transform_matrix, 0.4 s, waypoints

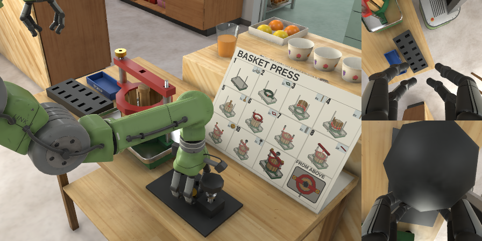R 444 -227 29, -1 0 -100, -96 -29 1, 27, tips 19 -21 147, 18 21 147, -18 21 146, -18 -21 146. L 396 387 289, 0 0 -100, -92 39 0, 53, tips 18 34 147, 18 -34 147, -18 -18 147, -18 19 147. Base. Camera -22 -709 728, 54 61 -58, 75 -66 1
right matrix: 0.294 -0.956 -0.005 0.444 -0.956 -0.294 -0.002 -0.227 0.000 0.006 -1.000 0.029; gripper: 0.027; thumb: 0.019 -0.021 0.147; index: 0.018 0.021 0.147; middle: -0.018 0.021 0.146; ring: -0.018 -0.021 0.146
left matrix: -0.388 -0.922 -0.003 0.396 -0.922 0.388 0.000 0.387 0.001 0.003 -1.000 0.289; gripper: 0.053; thumb: 0.018 0.034 0.147; index: 0.018 -0.034 0.147; middle: -0.018 -0.018 0.147; ring: -0.018 0.019 0.147
base: 0.000 0.000 0.000

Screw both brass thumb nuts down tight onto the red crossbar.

right matrix: 0.296 -0.955 -0.003 0.444 -0.955 -0.296 -0.002 -0.226 0.001 0.004 -1.000 0.025; gripper: 0.022; thumb: 0.019 -0.017 0.147; index: 0.018 0.017 0.147; middle: -0.018 0.017 0.147; ring: -0.018 -0.017 0.146
left matrix: -0.388 -0.922 -0.004 0.396 -0.922 0.388 -0.001 0.387 0.003 0.003 -1.000 0.289; index: 0.018 -0.035 0.147; ring: -0.018 0.018 0.147
